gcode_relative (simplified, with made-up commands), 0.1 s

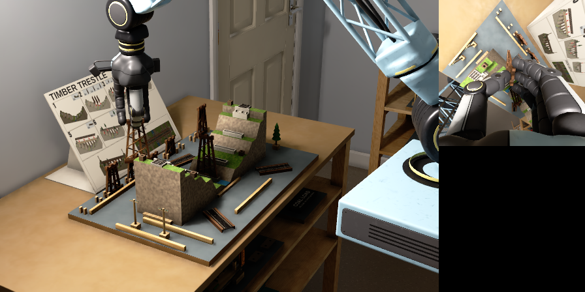R 776 159 249, 9 -6 -99, 80 -60 11, 4, tips 0 -13 176, 30 8 177, 0 14 179, -30 11 178. Base. Camera -278 1166 834, 56 -72 -42, -79 -61 -1

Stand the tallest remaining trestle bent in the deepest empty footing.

G91 G1 X-7.5 Y-11.7 Z0.0 A0.1 B0.1 C-4.0 S0.0
